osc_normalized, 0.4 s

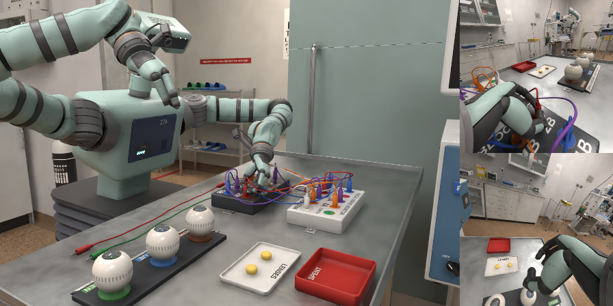R 476 -301 1136, 27 34 -90, 77 -64 -1, 11, tips 15 23 91, 15 56 92, 6 36 62. L 469 -39 905, -30 -58 -76, -88 48 -2, 1, tips 17 -30 91, 16 -49 92, 5 -38 53. Base. Camera 887 -785 1194, -52 83 -21, 85 53 0

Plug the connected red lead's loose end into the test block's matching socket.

[0.000, 0.001, 0.000, 0.000, 0.000, 0.000, 0.74, 0.000, 0.000, 0.000, 0.000, 0.000, 0.000, 0.000, 0.000, 0.000, 0.001, 0.002, -0.020, 0.000, 0.000, 0.000, 1.00, 0.000, 0.000, 0.000, 0.000, 0.000, 0.000, 0.000, 0.000, 0.000, 0.000, 0.000, 0.000]
